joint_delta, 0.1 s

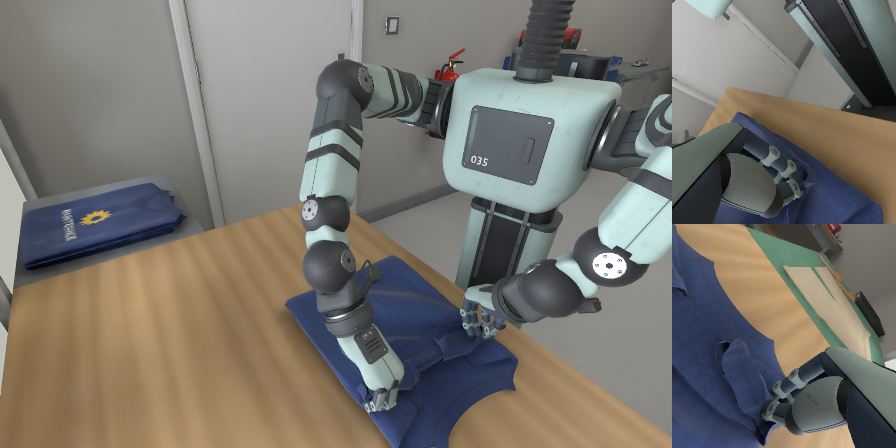R joints 110 0 29 71 -9 -29 -67, 556 39 39, -1 -1 -100, 17 98 -1, 1, tips 13 29 105, 18 43 106, 3 42 106, -11 38 102. L joints 130 12 11 119 -17 -31 -116, 341 101 40, 0 0 -100, 54 84 0, 0, tips 11 -29 103, 17 -37 104, 3 -37 105, -10 -39 103. Torso joints 684. Base. Camera 837 203 517, -64 -56 -52, -66 75 0

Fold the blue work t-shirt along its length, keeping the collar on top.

R495491506492505510510499t505536481i498479489m501488493r500501500 L503524487513500527521500t506470485i498517490m501508495r500499500 B500500500
